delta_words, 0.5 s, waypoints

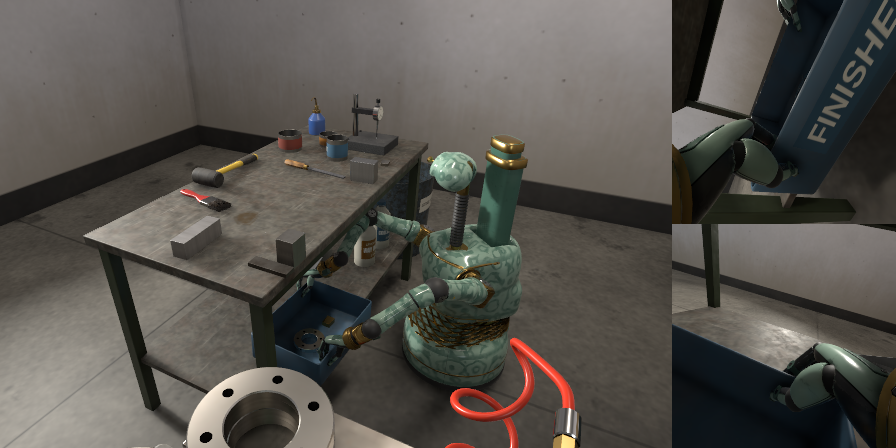R -132 1017 1338, -34 85 -41, -84 -8 54, 0, tips 12 32 104, 18 42 106, 1 43 105. L -28 1018 1004, -31 93 -20, 83 15 -54, 0, tips 13 -32 104, 18 -43 105, 4 -44 105. Camera 1352, 0 48 88, 100 0 0

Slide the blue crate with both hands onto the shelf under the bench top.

R left 31 down 13 away 51 ccw 1t507536477i497475485m503490494 L left 27 down 12 away 51 ccw 1 open 1t503467480i497525484m501515490
